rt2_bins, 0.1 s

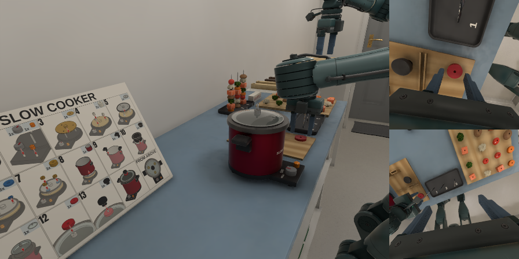R 415 -113 286, 0 0 -100, 0 -100 0, 110. L 380 118 42, -1 1 -100, -99 -14 0, 47. Base. Camera 73 949 399, 66 -64 -38, -71 -70 -4

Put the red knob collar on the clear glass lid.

0 128 128 128 128 128 128 0 128 128 124 128 128 128 147 128 128 128
